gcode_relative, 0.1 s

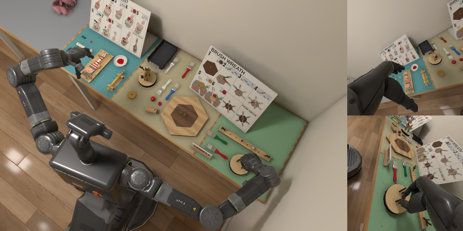R 325 -651 74, 0 -3 -100, 68 74 -2, 0, tips 15 39 124, 16 56 125, 6 44 67, -10 41 60, -22 40 54. L 417 200 372, 0 0 -100, -100 0 0, 96, tips 15 12 123, 21 -106 124, 4 -106 125, -13 -107 122, -28 -104 102. Base. Camera -53 -425 1419, 35 14 -93, 37 -93 0

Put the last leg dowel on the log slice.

T1 G91 G1 X-0.7 Y-0.5 Z-3.4
